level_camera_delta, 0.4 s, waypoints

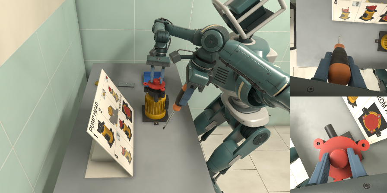R 71 595 939, -9 91 -41, -97 1 24, 35. L 132 426 572, -27 96 4, 13 0 99, 29. Base. Camera 808, 2 59 80, 100 -3 0

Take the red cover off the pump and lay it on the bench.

R428489611500500500465 L500500500500500500471
